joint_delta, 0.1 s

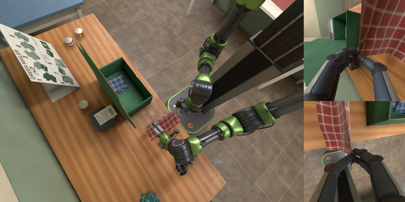R joints -28 -1 116 15 -101 121, 418 -68 170, 9 -35 -93, -2 -94 35, 0, tips 0 -6 146, 12 4 147, -12 3 147. L joints -14 28 66 19 -89 -76, 618 -68 169, 0 -87 -50, 0 50 -87, 0, tips 0 9 146, 12 -2 147, -12 -2 147. Torso joints 708. Base. Camera 766 -32 934, -28 -19 -94, -79 60 12

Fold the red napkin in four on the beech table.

R525495468499501478500t500511495i500490495m500491496 L480512446498547506500t500490496i500509496m500508496 B500500500
